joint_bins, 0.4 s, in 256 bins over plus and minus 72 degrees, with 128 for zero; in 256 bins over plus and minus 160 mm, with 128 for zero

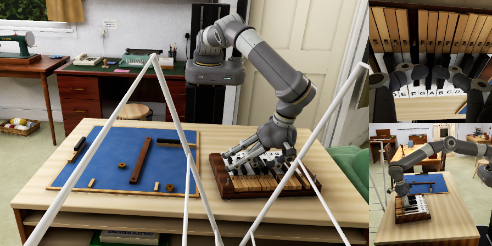R joints -6 69 27 46 -59 97 79, 736 171 55, -16 -13 -98, 16 -98 10, 5, tips 0 -16 158, 30 126 155, 0 12 160, -30 125 157. Torso joints 787. Base. Camera 1553 -66 570, -91 -3 -42, -4 100 3

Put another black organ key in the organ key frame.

128 128 128 128 128 128 128 19 128 121 130 128 128 128 128 136 130 128 128 129 128 128 128 128
